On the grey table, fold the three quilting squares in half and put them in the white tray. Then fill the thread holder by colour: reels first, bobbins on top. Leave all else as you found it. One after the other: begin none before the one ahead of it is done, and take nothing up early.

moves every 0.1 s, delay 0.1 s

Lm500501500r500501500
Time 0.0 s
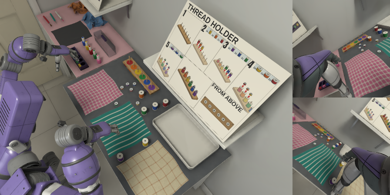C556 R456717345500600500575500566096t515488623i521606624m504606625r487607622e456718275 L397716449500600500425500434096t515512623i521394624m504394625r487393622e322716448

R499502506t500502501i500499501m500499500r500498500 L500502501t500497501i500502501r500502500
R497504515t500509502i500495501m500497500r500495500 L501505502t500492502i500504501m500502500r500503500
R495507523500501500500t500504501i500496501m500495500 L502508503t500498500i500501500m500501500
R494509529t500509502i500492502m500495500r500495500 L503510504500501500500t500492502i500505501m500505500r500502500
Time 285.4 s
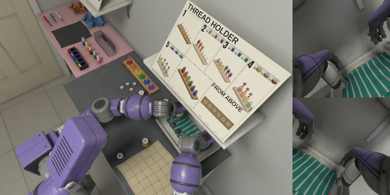C556 R573747356519597512582477552044t515517624i521576626m504577625r487577622e525728267 L551747391519597512418523448044t515483624i521423625m504423625r487423622e450728386

R487500487499499501500t500501500m500499500 L486500488499500501500t500499500r500501500e492497510
R481499479499499502500r500499500 L479499482499499502500i500501500m500501500
R476499475499499503500i500499500e499497474 L474499477498499503500i499500500m501500500
R473500472498499503500e497496470 L471500473498499503500t500495500i500502500m500501500
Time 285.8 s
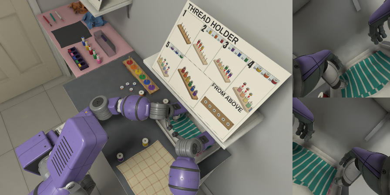C556 R568747351518598512582479553043t515518624i521576626m504576625r487577622e525728261 L545746386518598512418521447043t515482624i521424625m504424625r487424622e447728389

R470500470498499503500t500501500i500498500 L468500471498499503500t500499500m500501500r500501500
R469500468498499504500i500499500m500499500 L467500470498499504500t500497500i500502500
R470501468497499504500m500499500r500499500 L467501470498499504500t500501500i500499500m500499500
R472500470t500501500m500499500 L469500472498499503500t500501500i500501500m500501500
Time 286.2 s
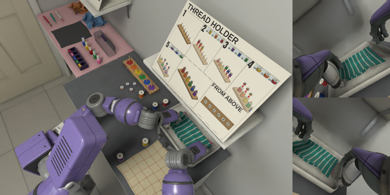C556 R556747338514599510582483555042t515518624i521574626m504575625r487576622e523728248 L532747374514599509418517445039t515479624i521425625m504425625r487424622e443728393

R472500471498500503500t499500500i500499500r500499500 L470500474498500503500m500502500r500501500e497497503
R474500473498500503500t500501500m500499500 L472501475498500503500t500496500i500502500m500501500e499497501
R476501474498499503500t500501500m500499500r500499500 L474501475498499503500t500499500i500501500m500501500r500501500e499495500
R475502474498499503500 L474502474498499503500t500497500i500502500e498489499
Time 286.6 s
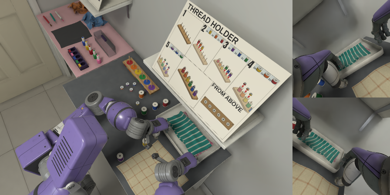C556 R544747326510599507582487555040t515519624i521574626m504574625r487575622e521729237 L519747363510599507418513444038t515479624i521426625m504426625r487425622e442727395

R475504473498499503500t500502500i500499500m500499500r500498500 L473504475498500503500t500501500i500501500m500501500r500501500e495483500
R476506474t500504500i500497500 L474505476498500503500m500501500e495481499
R477507476499499502500t500501500i500499500m500499500 L475506477m500501500r500501500e496482498
R480507478498500502500 L478507480499499502500e499488497
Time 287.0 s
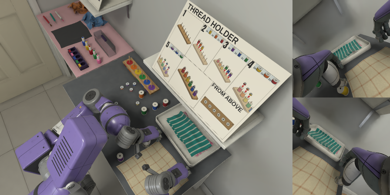C556 R533749314507600505582491557037t515521624i521572626m504573625r487573622e516730227 L508748352507600505418509444036t515478624i521428625m504427625r487426622e440721395

R483508481498500502500 L481508483499499502500e502496497
R486508486 L485508486499500502500e503499497
R490509490499499502500 L490509490e500497499
R493510494 L494510494499500501500e499494498
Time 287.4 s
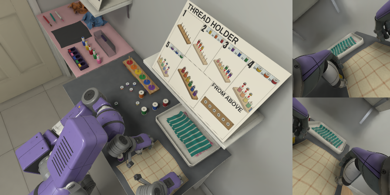C556 R526752306505600504582493557036t515521624i521572626m504573625r487573622e512732219 L500752344505600504418506443036t515479624i521428625m504427625r487427622e440718394

R496513496 L496513496e498497501
R498516498 L497516498e500503502
R498518499 L498518499e502507502
R498519499 L498518499
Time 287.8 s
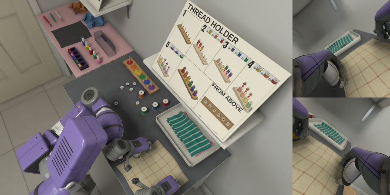C556 R524757304504600503582495558036t515521624i521572626m504573625r487573622e510733216 L497757342504600503418505443036t515479624i521428625m504427625r487427622e440717394

R498518499 L498518499
R499514499 L499514499
R499511499 L499511499
L500507500
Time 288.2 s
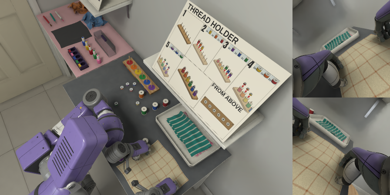C556 R523764304504600503582495558036t515521624i521572626m504573625r487573622e509736214 L497764342504600503418505443036t515479624i521428625m504427625r487427622e441721394

R500502500
hold
hold
R501501501 L500501500
R502503501 L501502501
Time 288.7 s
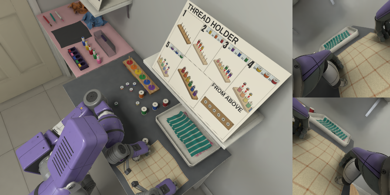C556 R523766303504600503582495558036t515521624i521572626m504573625r487573622e509736214 L497766342504600503418505443036t515479624i521428625m504427625r487427622e441722394

R502504501 L501503501
R501503500 L501503500
R500503500500500501500 L500503500500500501500
L500503500
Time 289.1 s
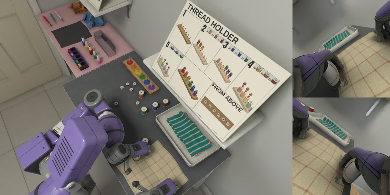C556 R524767304504600503582495558036t515521624i521572626m504573625r487573622e509737214 L497767342504600503418505443036t515479624i521428625m504427625r487427622e441723395

R500502500
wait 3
Rt500502500i500497499r500496500 Lt500498500i500501500r500505500
Rt501506499i500495499m500498500r500493500 L501502500t501494500i500503500m500501500r500506500
Rt501500500i500499500m500500501r500498500 Lt501500500i500499500m500499500r500502500
